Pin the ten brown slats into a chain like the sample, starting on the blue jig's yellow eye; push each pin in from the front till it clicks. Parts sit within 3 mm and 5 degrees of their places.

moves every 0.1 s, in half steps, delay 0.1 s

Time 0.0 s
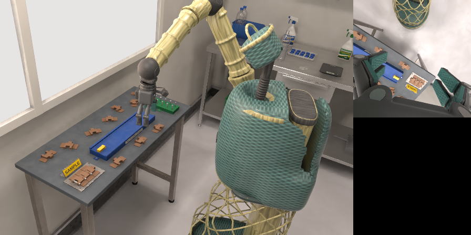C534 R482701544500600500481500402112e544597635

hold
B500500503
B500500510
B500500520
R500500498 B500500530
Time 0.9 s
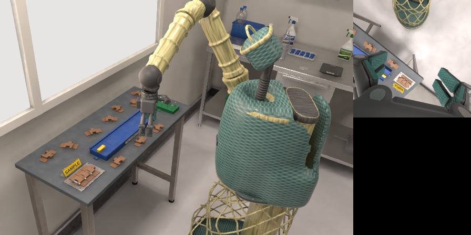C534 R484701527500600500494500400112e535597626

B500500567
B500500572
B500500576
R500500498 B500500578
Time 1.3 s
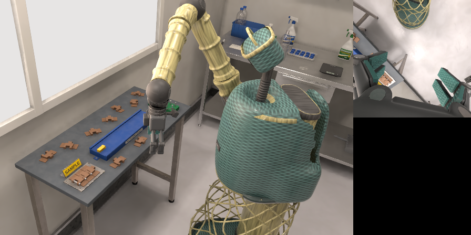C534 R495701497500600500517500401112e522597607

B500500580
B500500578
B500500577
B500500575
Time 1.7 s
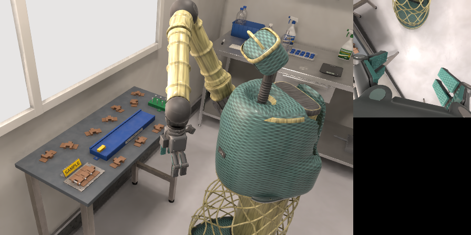C534 R510701472500600500537500407112e513597583

B500500570
B500500566
B500500558
B500500551
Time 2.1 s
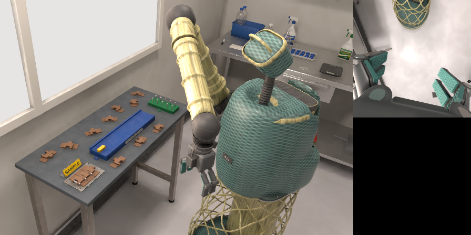C534 R531701451500600500557500418112e509597560

B500500542
R500500502 B500500534
R498500502 B500500525
B500500516
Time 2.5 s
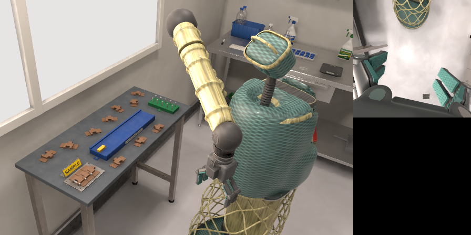C534 R546701441500600500567500426112e510597546

R498498502 B501500506
B508500500
B521500499
B534500499
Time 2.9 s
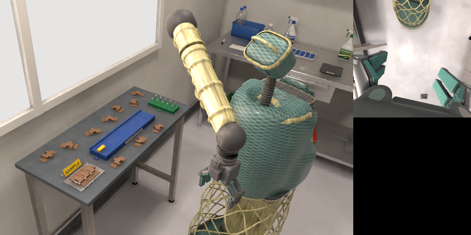C534 R548701438500600500570500428112e509597542

R495506493 B544500499
B553500499
B559500499
B560500499
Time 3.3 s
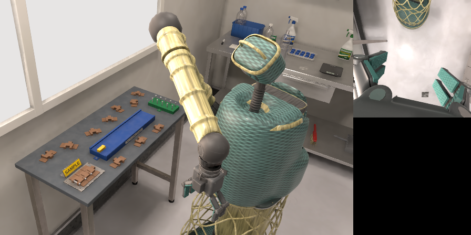C534 R532701423500600500569500428112e495597529

B558500500
B554500500
B547500500
B536500500
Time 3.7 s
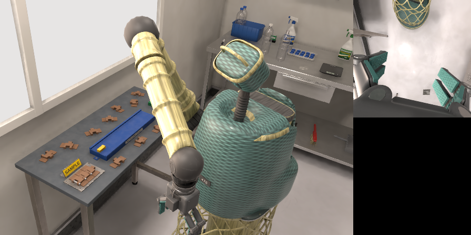C534 R516701408500600500569500428112e477597512

B523500500
hold
B502500496
B500500489
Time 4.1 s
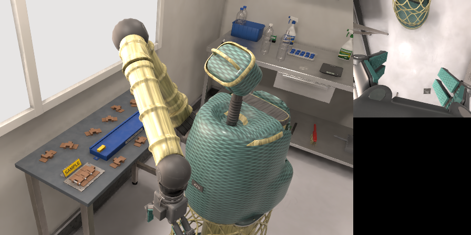C534 R508701400500600500569500428112e469597504

B499500480
B499500473
R500498502 B500500465
B500500458
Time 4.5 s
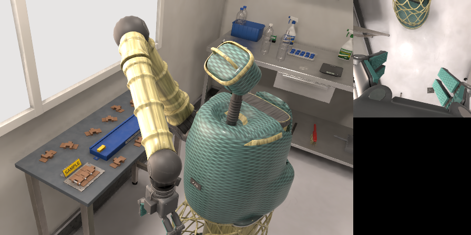C534 R500701405500600500564500423112e469597510

B500500451
R498500502 B500500445
B500500439
B500500434
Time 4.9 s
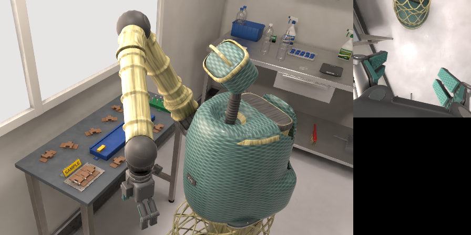C534 R483701419500600500551500414112e469597526

B500500430
B500500426
B500500422
B500500420
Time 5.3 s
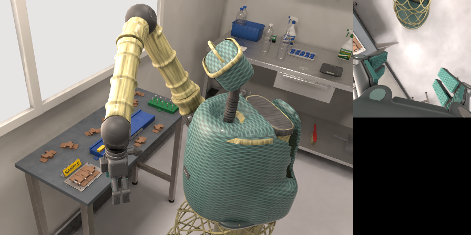C534 R464701441500600500531500405112e473597549

B500500420
B500500419
B500500418
B500500419
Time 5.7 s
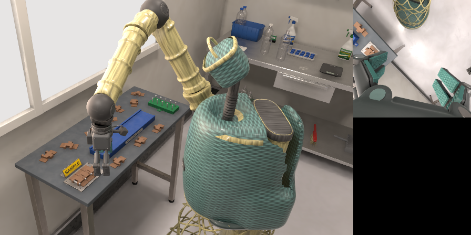C534 R450701467500600500510500400112e484597573

B500500421
B500500423
B500500426
B500500430
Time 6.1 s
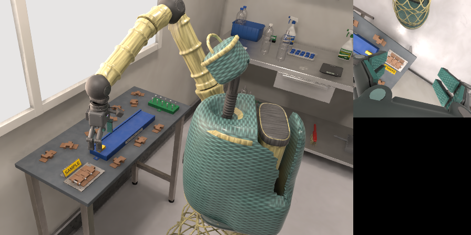C534 R441701499500600500486500401112e500597593

B500500435
B500500440
B500500446
R500500498 B500500452
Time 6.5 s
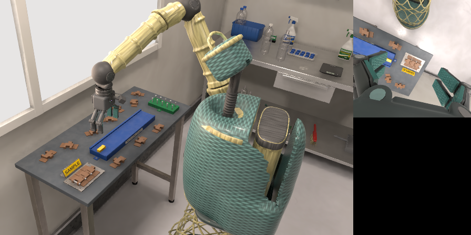C534 R441701530500600500464500407112e517597607

R500500498 B500500460
B500500467
B500500474
B500500481
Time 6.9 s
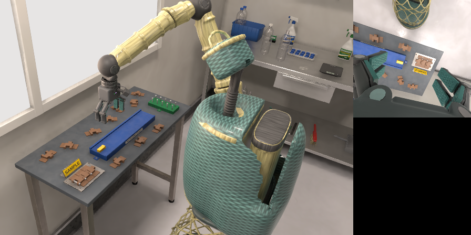C534 R443701544500600500454500411112e529597614

R500500498 B500500489
R499500496
hold
hold
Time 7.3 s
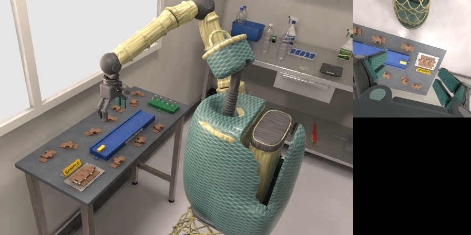C534 R444701548500600500451500413112e533597615

hold
hold
R490498472486504502500
R478494440471510504500
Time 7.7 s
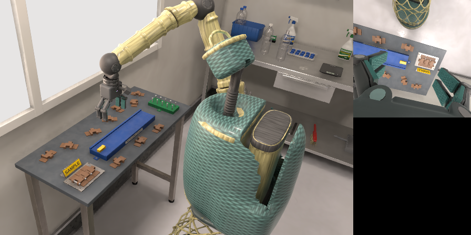C534 R444701548500600499450499413112e532597615

R464484412455516504500e464536539
R453472390443520506500e454550554
R445458389437526505500e454554554
R441446394435530503500e454554552
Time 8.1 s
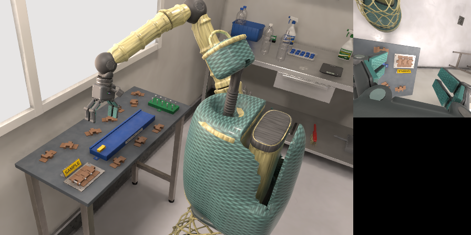C534 R435697527494593465440468427112e525604622

R437436408437532503500e457554548
R431428419437534501500
R427422435438536497500
R423418448438538495500
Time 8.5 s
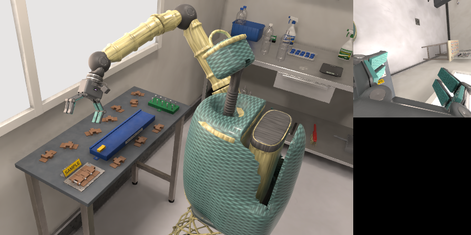C534 R423685510482573434428445458112e516614630

R418420466440540495500
R414422481444542494500
R412426495445544490500
R410432509445546488500
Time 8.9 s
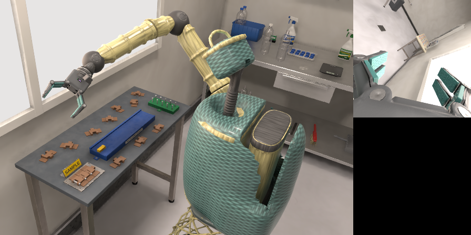C534 R402665501459538417420442513112e508624635

R409440525450546485500
R410448537450548483500
R410458548452550483500
R413474558454548481500e487510492
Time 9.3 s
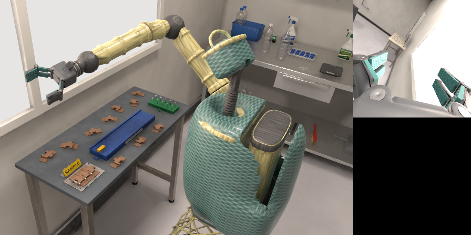C534 R385654506437517424425462554112e503629636

R417486569456550480500e492500487
R424496576459552478460e495490481
R431506585461554476460e500480474
R438516590463554476460e503474468
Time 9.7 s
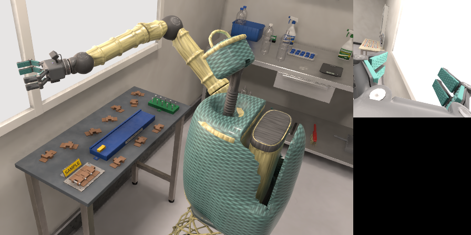C534 R367651520415508448448496585112e501629633

R448528596467556477460
R457532599469558475477
R471540601473560476500
R481546602477562475500
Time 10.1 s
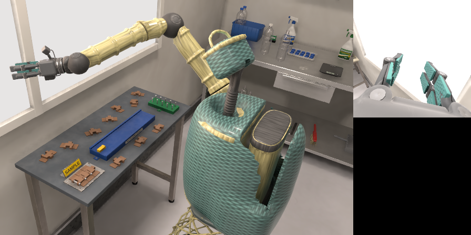C534 R354657544402517488493529596056e502624627

R494560600482562471500
R509570590485560465500
R525580576488556458500
R538588562489550452500
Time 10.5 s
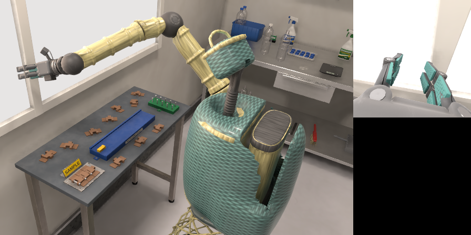C534 R354670565412540527542537583056e501621619

R544596543492542446500
R549600523491532438500
R547596497489516434500
R541594482486504431500
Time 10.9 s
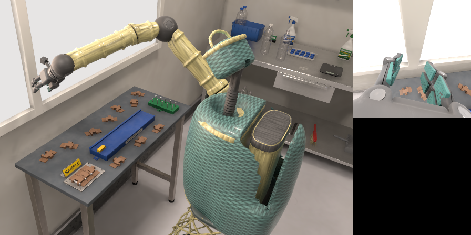C534 R363688573440568543572521567056e495625614

R525588467483488437500
R510584459478474440500
R490580458475462450500
R477576460474456458500
